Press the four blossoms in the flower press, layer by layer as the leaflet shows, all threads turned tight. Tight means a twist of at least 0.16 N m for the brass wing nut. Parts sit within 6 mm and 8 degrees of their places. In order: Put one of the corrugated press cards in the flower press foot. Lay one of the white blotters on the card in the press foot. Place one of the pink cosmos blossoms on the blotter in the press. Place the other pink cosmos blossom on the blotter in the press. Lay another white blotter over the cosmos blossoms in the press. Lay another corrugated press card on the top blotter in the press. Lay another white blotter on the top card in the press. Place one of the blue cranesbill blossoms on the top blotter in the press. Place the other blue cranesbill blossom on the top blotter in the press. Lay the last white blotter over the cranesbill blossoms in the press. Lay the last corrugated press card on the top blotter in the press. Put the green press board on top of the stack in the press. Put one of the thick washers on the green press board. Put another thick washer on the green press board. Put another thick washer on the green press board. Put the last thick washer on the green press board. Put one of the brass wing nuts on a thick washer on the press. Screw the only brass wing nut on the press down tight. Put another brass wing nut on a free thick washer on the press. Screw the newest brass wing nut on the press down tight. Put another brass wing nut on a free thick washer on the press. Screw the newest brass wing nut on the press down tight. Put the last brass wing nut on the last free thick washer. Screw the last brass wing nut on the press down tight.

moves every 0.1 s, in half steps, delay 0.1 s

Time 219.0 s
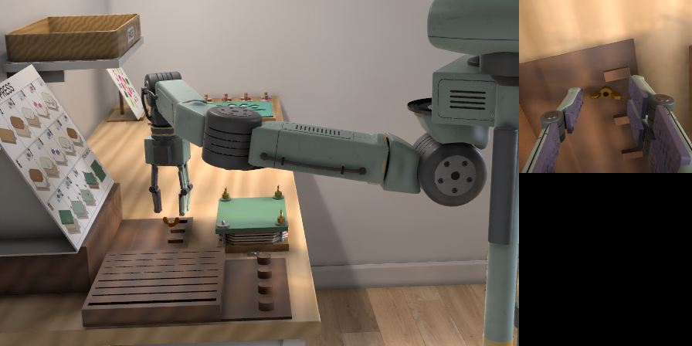C516 R447645685500600500598500481046e485590603

R500516500
hold
hold
R500500500500500500460
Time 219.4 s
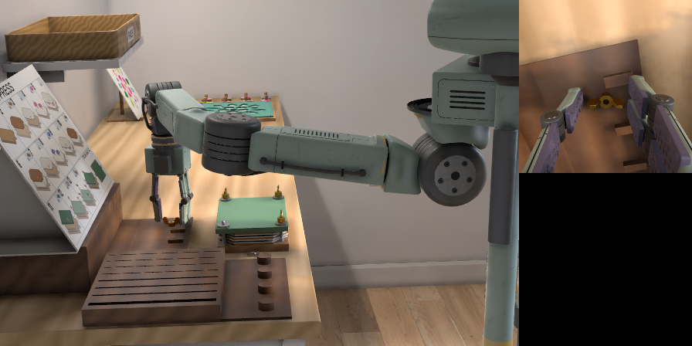C516 R447648685500600500598500481046e484592603

R500500500500500500460
R500500500500500500460
R500500500500500500461
hold
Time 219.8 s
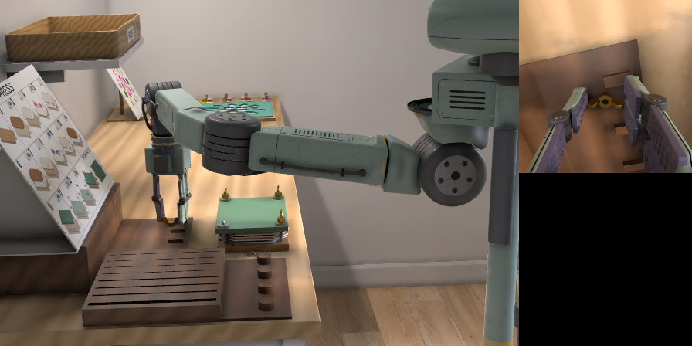C516 R447648685500600500598500481037e484591602

hold
hold
hold
R500484500
R496470499
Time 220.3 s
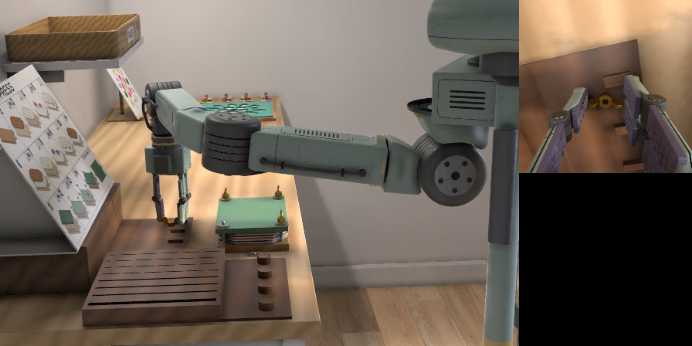C516 R447648685500600500598500481036e484591602

R483472500
R471490500
R476512500
R488524499
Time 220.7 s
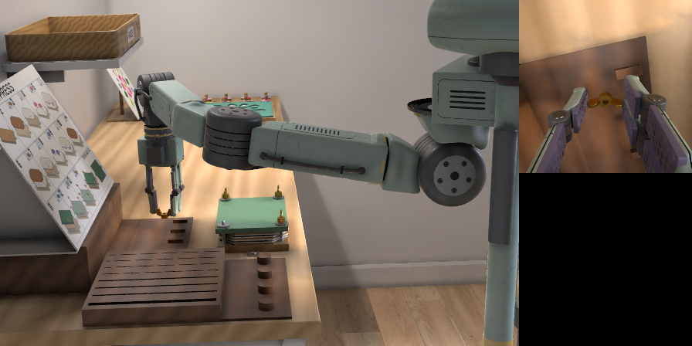C516 R442644685500600500598500481036e485590605

R496522499
R498516499500500500510
hold
R500502500
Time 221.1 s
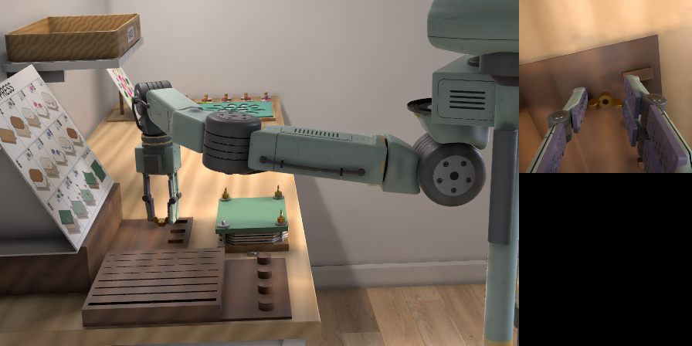C516 R442648685500600500598500481038e485592605

hold
R500498500
R500484500
R500468500500502500483
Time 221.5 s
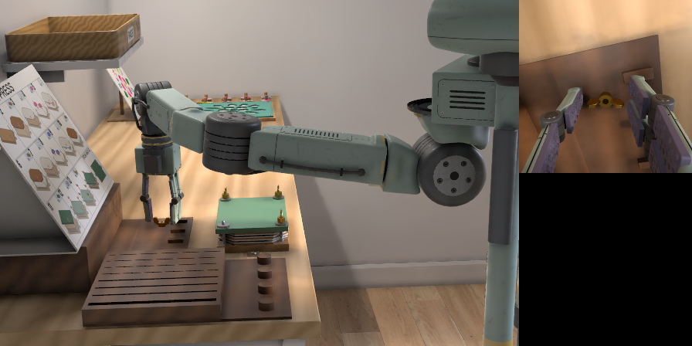C516 R442647685500600500598500481046e484592605

R500470500500508500500
R500484500500516500500
R500496500500530500500
R500498500500540500500
